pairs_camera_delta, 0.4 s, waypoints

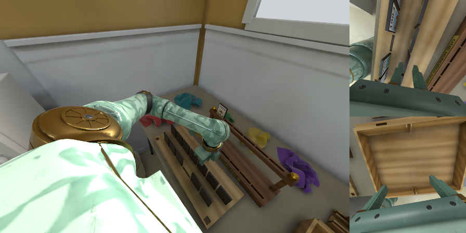R 450 437 153, 1 73 68, 61 54 -58, 110. L 136 201 554, -1 74 68, 83 -38 42, 26. Base. Camera 1406, 0 -73 -68

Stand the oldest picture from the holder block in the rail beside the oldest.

R: position x=+0 y=+0 z=+0 | L: position x=-2 y=+5 z=-1 rotation rx=+0.0 ry=+2.2 rz=+2.1 | base forward=+0 left=+0 turn_left=+0.0
